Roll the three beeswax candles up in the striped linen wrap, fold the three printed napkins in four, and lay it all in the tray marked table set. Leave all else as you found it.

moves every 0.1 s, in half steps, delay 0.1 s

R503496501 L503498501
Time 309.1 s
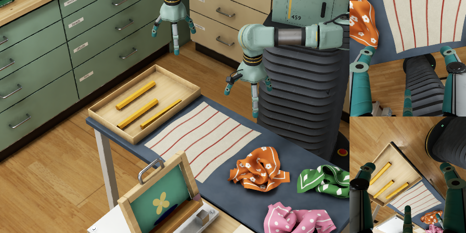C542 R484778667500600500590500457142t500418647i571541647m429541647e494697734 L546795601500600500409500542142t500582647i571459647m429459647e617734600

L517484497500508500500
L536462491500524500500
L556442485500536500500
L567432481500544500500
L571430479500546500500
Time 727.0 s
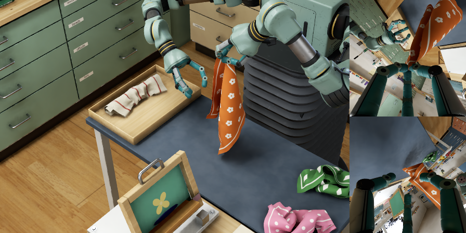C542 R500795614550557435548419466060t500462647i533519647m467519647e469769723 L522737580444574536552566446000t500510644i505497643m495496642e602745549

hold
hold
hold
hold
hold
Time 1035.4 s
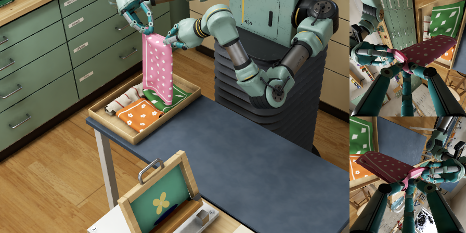C542 R462751639553559439516422439000t500491649i508505648m497506648e441768720 L481750622435559548562578489000t500508649i506495648m495495649e557773581

R472502516 L472500516
R476502514 L476500514
R483504510 L483500510
R489504504 L490502506
R494506501 L495504503
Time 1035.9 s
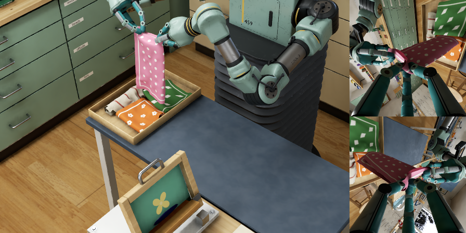C542 R456752642553559439517422439000t500491649i508505648m497506648e441767724 L474751625435559548562578489000t500508649i506495648m495495649e552773584

R497508499 L497506499
R502512499 L501510497
R502516499 L502514499
R502520499 L502520499
R502522499 L502522499
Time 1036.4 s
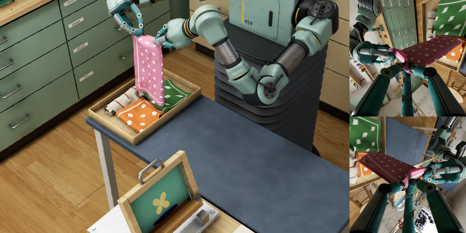C542 R454754642553559439517422439000t500491649i508505648m497506648e441768725 L473753625434559548562578489000t500508649i506495648m495495649e552774585

R502524499 L502524499
R503524498 L503526498
R502524499 L503526498
R502522499 L501524497
R500522496 L499522494
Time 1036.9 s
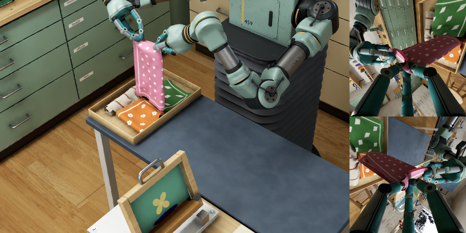C542 R454760642553559439517422439000t500491649i508505648m497506648e442771726 L473758625434559548562578489000t500508649i506495648m495495649e554778585

R495522491 L495520491
R489522485 L489522485
R484522479 L484522479
R482522476 L479522475
R478520473 L478522473
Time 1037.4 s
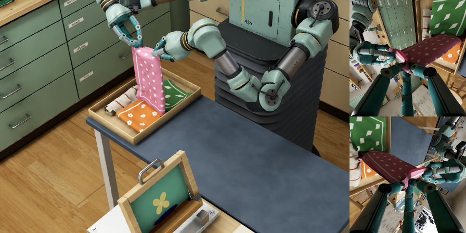C542 R452765640553559439517422439000t500491649i508505648m497506648e442774726 L471763622434559548562578489000t500508649i506495648m495495649e555782585

R477520472 L477520472
R476520470 L476520470
R473520469 L473520469
R472520467 L471522466
R471520466 L470522467
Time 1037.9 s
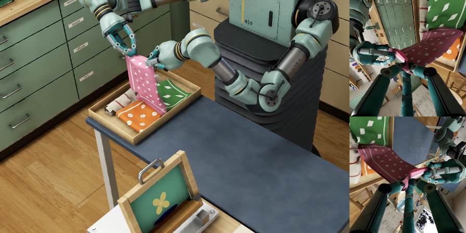C542 R447769634553559439516422439000t500491649i508505648m497506648e442774722 L466768616435559548562578489000t500508649i506495648m495495649e555782586

R471520466 L469522465
R472522467 L471520466
R473520469 L472520467
R473522469 L473520469
R473520469 L474522471
